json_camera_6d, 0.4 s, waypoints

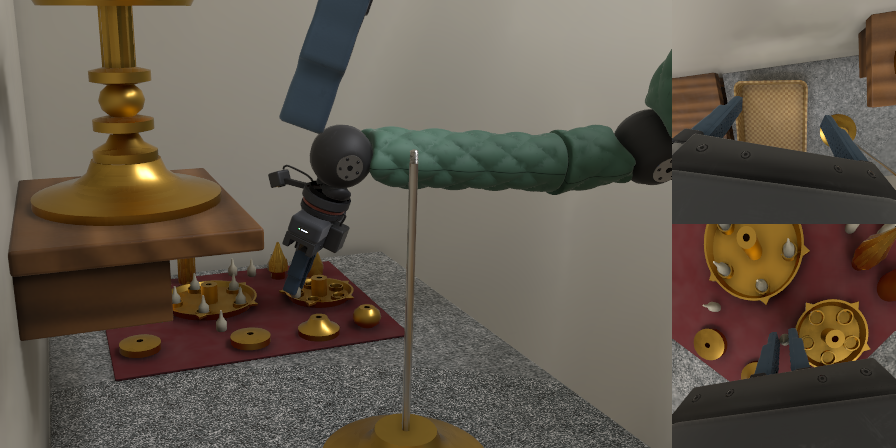R -61 87 1139, -33 87 37, 33 -25 91, 14. L -13 -64 409, -34 93 13, -2 -15 99, 110. Base. Camera 1205, 0 -96 -27
{"right": {"position": [-0.061, 0.087, 1.139], "rotation": [-0.884, -0.421, 0.206, 0.333, -0.255, 0.908], "gripper": 0.014}, "left": {"position": [-0.013, -0.064, 0.409], "rotation": [-0.942, -0.329, -0.067, -0.018, -0.149, 0.989], "gripper": 0.110}, "base": [0.000, 0.000, 0.000]}

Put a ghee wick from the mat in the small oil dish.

{"right": {"position": [-0.035, 0.084, 1.164], "rotation": [-0.888, -0.417, 0.196, 0.321, -0.256, 0.912], "gripper": 0.012}, "left": {"position": [-0.013, -0.065, 0.409], "rotation": [-0.942, -0.330, -0.067, -0.018, -0.148, 0.989], "gripper": 0.110}, "base": [0.000, 0.000, -0.001]}
